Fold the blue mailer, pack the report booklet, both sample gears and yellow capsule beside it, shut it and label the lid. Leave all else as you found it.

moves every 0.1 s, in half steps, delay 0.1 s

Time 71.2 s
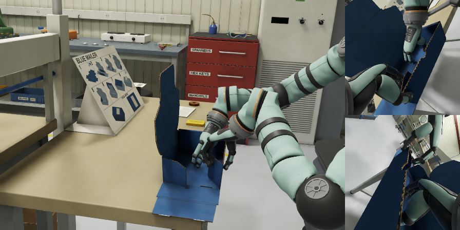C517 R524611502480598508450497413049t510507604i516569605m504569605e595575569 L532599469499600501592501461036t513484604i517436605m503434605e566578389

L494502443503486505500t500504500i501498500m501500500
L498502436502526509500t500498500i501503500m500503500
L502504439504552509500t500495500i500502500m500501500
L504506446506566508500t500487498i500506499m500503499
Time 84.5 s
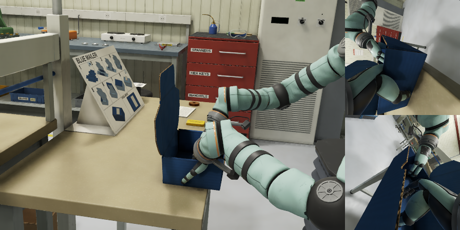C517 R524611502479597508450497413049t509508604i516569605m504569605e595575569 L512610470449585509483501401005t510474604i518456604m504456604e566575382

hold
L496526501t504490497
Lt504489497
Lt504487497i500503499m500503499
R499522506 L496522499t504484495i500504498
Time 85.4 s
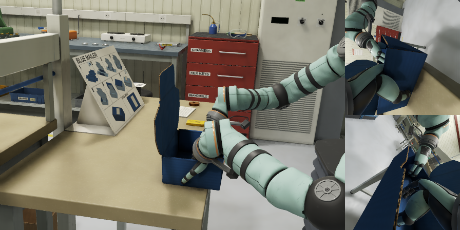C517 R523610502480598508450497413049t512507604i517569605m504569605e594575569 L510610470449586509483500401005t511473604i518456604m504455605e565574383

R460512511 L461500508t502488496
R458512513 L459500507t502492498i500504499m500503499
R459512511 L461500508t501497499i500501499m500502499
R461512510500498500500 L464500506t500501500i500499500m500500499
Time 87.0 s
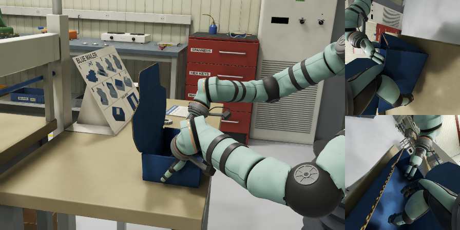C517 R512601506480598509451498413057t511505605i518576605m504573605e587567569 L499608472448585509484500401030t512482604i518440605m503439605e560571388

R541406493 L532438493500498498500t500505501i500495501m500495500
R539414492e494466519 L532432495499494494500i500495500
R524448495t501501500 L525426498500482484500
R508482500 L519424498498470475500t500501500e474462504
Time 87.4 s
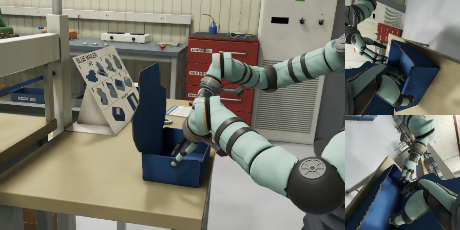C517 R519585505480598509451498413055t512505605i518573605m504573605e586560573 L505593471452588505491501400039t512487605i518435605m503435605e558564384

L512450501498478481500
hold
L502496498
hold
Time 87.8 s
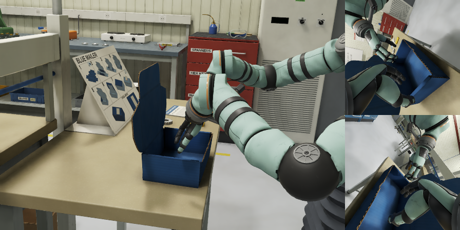C517 R519584505481598509451498413055t513506605i518573605m504573605e586560573 L507587471459591500501500400040t512487605i518434605m503434605e555561384

hold
hold
hold
R502500500 L504498499
hold
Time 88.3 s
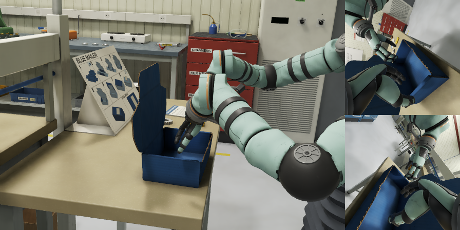C517 R519585505481598509451498413055t513506605i518573605m504573605e586560573 L507587471459591500500500400040t512487605i518434605m503434605e556561384

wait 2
Rt500499500i500502500
Rt500490500i500512498m500507500
Rt500477495i500525492m500520496
Rt499470489i500531487m500527492
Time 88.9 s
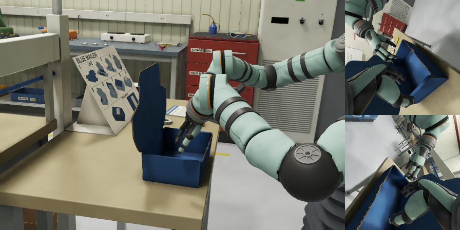C517 R519585505481598509451498413064t513501605i518579604m504576605e586560573 L507587471459591500500500400040t512487605i518434605m503434605e556561384

Rt500472485i500526486m500531486
Rt499482488m500521489
Rt501492492
Rm500504497
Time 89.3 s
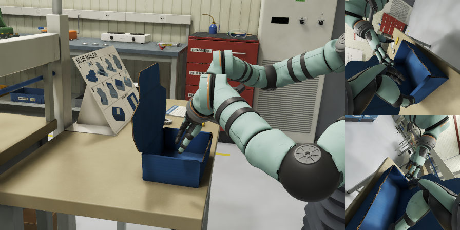C517 R519585505481598509451498413081t512470591i518609590m503608593e586560573 L507587471459591500500500400040t512487605i518434605m503434605e556561384

Rt501499498
R504496528500516500500 L513494472501492494500
R505494577498542500500 L528486424504478482500
R506492610496558499500t500502501i500499501m500499500 L541478392507470477500
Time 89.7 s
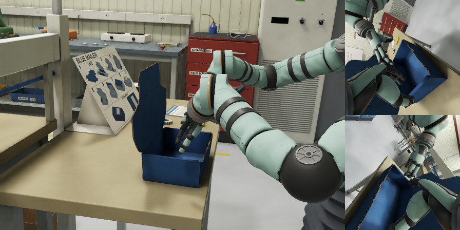C517 R519585510482598510443498418081t513469589i518610589m503611591e590559578 L509587466463593499505501400040t512487605i518434605m503434605e558560377

R506492618494562499500t500507506i500495504m500497502 L545478383506468475500
R505492620496564499500t500503503i500498502m500499501e552492543 L543480383506466473500
R503494622496564499500t500508506i500494504m500497502 L541480382507466471500
R492502615496564499500t500497498i500502499m500500501 L540480380507468471500
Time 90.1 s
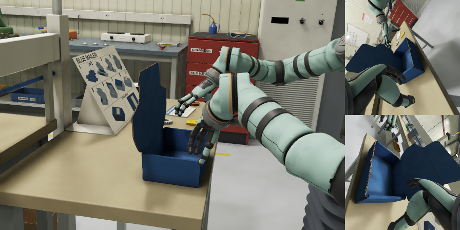C517 R520583537488598513411496454081t513473593i518607592m503609592e602556589 L519582440482598498531503405040t512487605i518434605m503434605e572550355

R478518606497564497500i500502499 L542480380507466471500e583432425
R458538587497562497500m500501500 L533484409505474479500
R435560559498556500500 L516492458503488488500
R419576541500550500500
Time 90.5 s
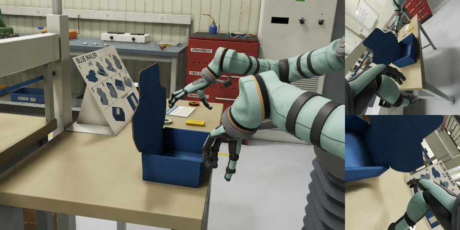C517 R513590558497599513400497500081t513471591i518608591m503609593e600559586 L527579419499600501550501413040t512487605i518434605m503434605e586539343

R414580536500548500500
R435560524500536502500
R473526508502518502500 L504496499
hold
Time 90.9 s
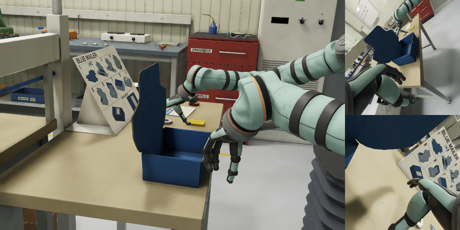C517 R497605564502599512405498530081t513470591i518608591m503609593e590564575 L526580419500600501551500414040t512487605i518434605m503434605e586539343

hold
hold
B500497500
B500490500
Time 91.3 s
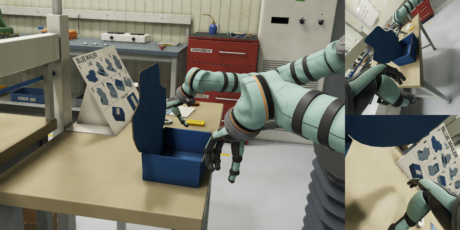C517 R498605564501599513405497531081t513470591i518608591m503609593e591564576 L527579418500600501551500414040t512487605i518434605m503434605e586539344

B500479500
B500468500
L506492512498500502500 B500458500
B500449501
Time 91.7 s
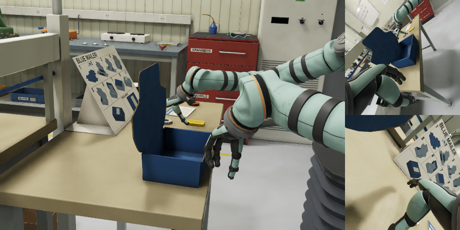C517 R499604574501599513405497530081t513470591i518608591m503609593e593564589 L528579429500600501551501414040t512487605i518434605m503434605e588539357

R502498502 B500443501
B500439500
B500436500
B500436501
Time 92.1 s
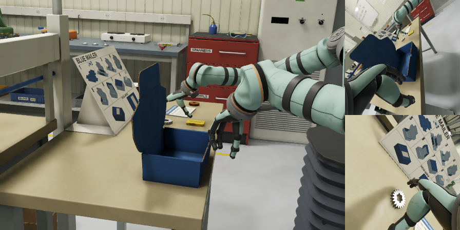C517 R503605600501599513405497530081t513470591i518608591m503609593e597564615 L533579455500600500551500414040t512487605i518434605m503434605e593538383

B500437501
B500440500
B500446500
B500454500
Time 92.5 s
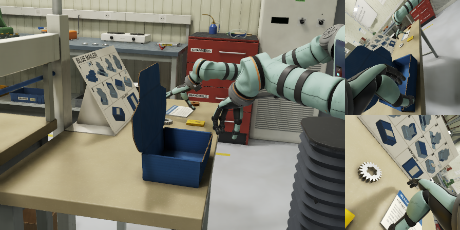C517 R508605627501599513405497530081t513470591i518608591m503609593e601564641 L538579482500600500551500414040t512487605i518434605m503434605e598538409

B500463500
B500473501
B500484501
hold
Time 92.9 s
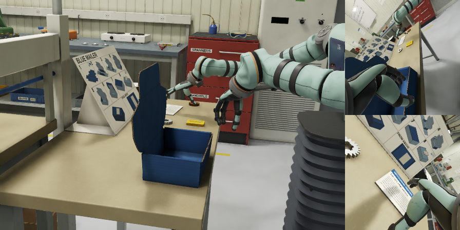C517 R510605642501599512405497530081t513470591i518608591m503609593e603564653 L540579496500600500551500414040t512487605i518434605m503434605e600538421

hold
R459494519 B500500500
R419498547500502500500
R428516545
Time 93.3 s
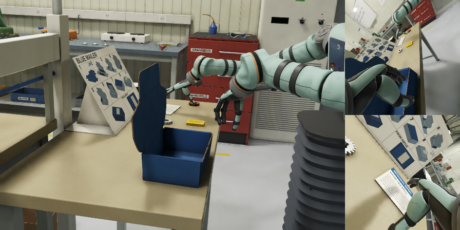C517 R504604645501599513405497530081t513470591i518608591m503609593e596560648 L540579496500600500551500414040t512487605i518434605m503434605e600538422

R456530529500502500500
R480520514
hold
hold
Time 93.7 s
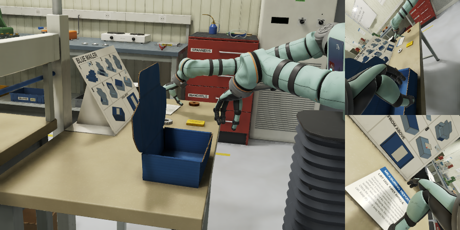C517 R495609650503599512405499531081t513470591i518608591m503609593e590557642 L540579496500600500551500414040t512487605i518434605m503434605e600538421

hold
R503514503
R503528505t500502502i500497502m500497502
R503518505500498500500t500508506i500491506m500491506
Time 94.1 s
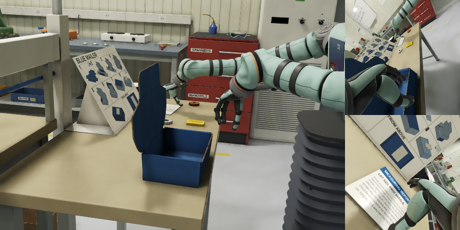C517 R495612651502599512405498531081t513470591i518608591m503609593e590558641 L540579496500600500551500414040t512487605i518434605m503434605e600538421

Rt500512509i500488509m500488509
Ri500489508m500488508
Rt500507504i500495503m500495503
Rt500506503i500495503m500494503
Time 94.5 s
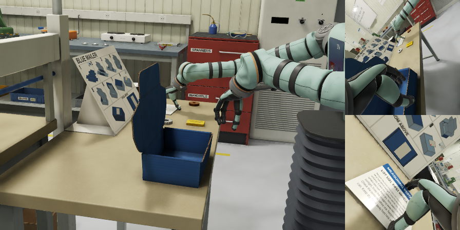C517 R495613651502599513405498530081t513479598i518597600m503599601e590558641 L540579496500600500551500414040t512487605i518434605m503434605e600538421

R509500498t500502501i500497501m500498500
R538502486500498500500t500498498i500494503m500497501
R571502475500496500500t501501500i500492503m500495501
R589500469500494500500t501504501i500491503
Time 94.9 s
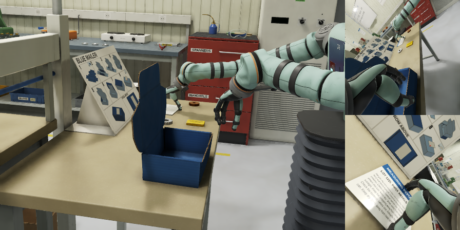C517 R500613649501599513404497529081t512479598i518595601m503597601e598563648 L540579496500600500551500414040t512487605i518434605m503434605e600538421

R590500467498494500500t501506503i500492503m500494502e568528550
R588502467498494498500t501509503i500491503m500495502e562518543
R586502466498494498500t500509503i500490504
R588502467498494498500m500494502
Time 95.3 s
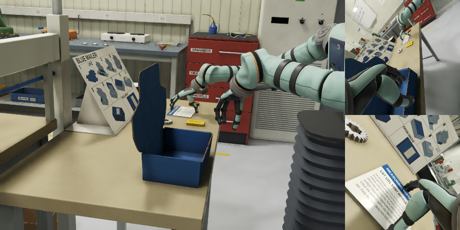C517 R519613641500599513403496525081t513481599i518594601m503595602e613568658 L540579496500600500551500414040t512487605i518434605m503434605e600538421

R587504469498494498500
R587504469498494498500
R588504467498494498500
R587504469500494498500
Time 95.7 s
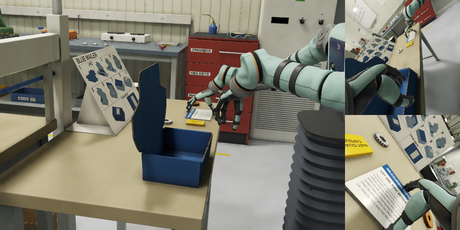C517 R537613634500599513402497520081t513482599i518595601m503595603e626571663 L540579496500600500551500414040t512487605i518434605m503434605e600539422

R580504471500494498500
R552504481
hold
hold
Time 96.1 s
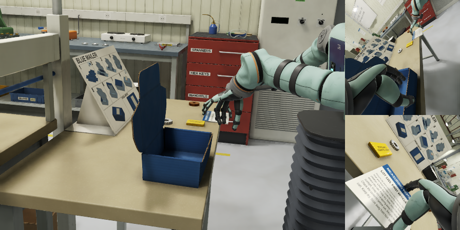C517 R550613629499599513402496517081t513483599i518595601m503596603e633572665 L540579496500600500551500414040t512487605i518434605m503434605e600539422

R504502501498500498500
R504504501
hold
R502498500500500500500
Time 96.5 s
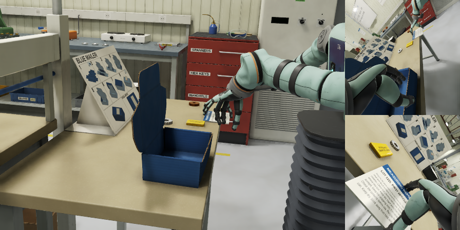C517 R550613629498599513402496517081t513483599i517595601m503595603e633572665 L540579496500600500551500414040t512487605i518434605m503434605e600539422

Rt498506502i500488504m501493502
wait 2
R502498500500500500500
hold
R502498500
hold
Rt498508503
Rt498504502i500495502m500497501
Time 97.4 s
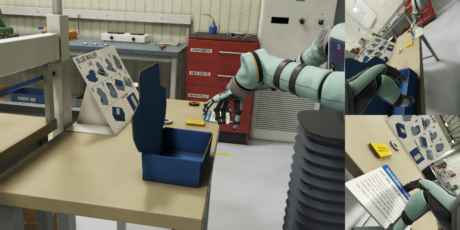C517 R550612629498599513402496517081t513482599i518594602m503595603e633572665 L540579496500600500551500414040t512487605i518434605m503434605e600539422

Rt501500500i500501500m500501500
Rt501500499i500502499m500501499
Rt500499499i500502499m500502499
Rt498498498i500501498m500502498
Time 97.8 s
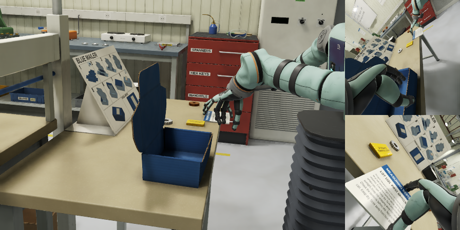C517 R550613629498599513402496517081t513480598i518596601m503596603e633572665 L540579496500600500551500414040t512487605i518434605m503434605e600539422

Rt499497498i500506496m500504497
Rt499493495i500513490m500508494
Rt501495496i500514488
Rt501498499i500507494m500504497
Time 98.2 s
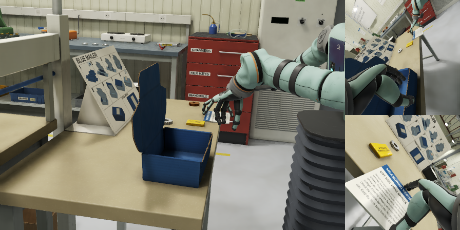C517 R550613629498599513402496517081t511475595i518603597m503602598e633572665 L540579496500600500551500414040t512487605i518434605m503434605e600539422

Rt501500500i500497501m500499500
R511492496499500514500t501506504i500487509m500492505
R523484489495502538500t500511507i500486509m500489507
R530484484495502548500i500487508m500488507
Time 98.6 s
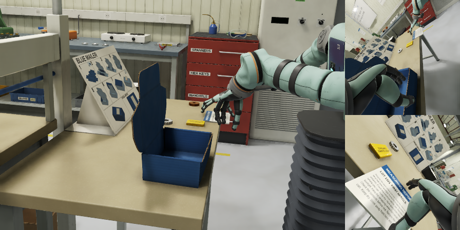C517 R551612628490599512402488518081t513476596i518600598m503600599e639574666 L540579496500600500551500414040t512487605i518434605m503434605e600539422

R532490487498500543500t500508504i500489506m500489505
R527496488500498537500t500505502i500488504m500488502
R525498489501498533500t500507503i500489502m500490501
R523502489503498531500i500490500m500488500e550514487
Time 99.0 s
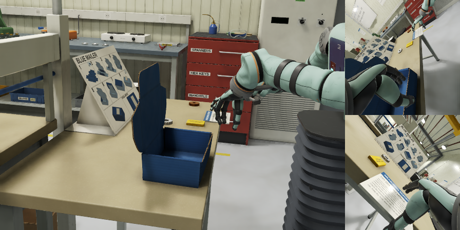C517 R556610625461591510410459518081t512487602i517585605m503585605e654578664 L540579496500600500551500414040t512487605i518434605m503434605e600539422

R523504489503498531500t500507502i500495500m500494500e545516484
R521506488504498530500t500510501i500492500m500491500e544520479
R517508489504500528500t500509501i500493500e539522474
R512510492504500526500t500511500i500489500m500490500
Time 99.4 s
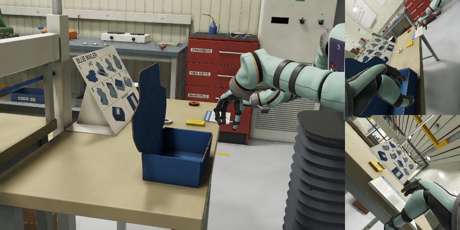C517 R560611623442580512421440516067t512496604i517575605m503575605e663582660 L540579496500600500551500414040t512487605i518434605m503434605e600539422

R508510494503500521500t500512500i500495500m500495500
R499508496503500515500t500512500i500495500m500495500
R490504500t500511500i500495500m500495500
R489500502502500502500t500511500i500490500m500490500
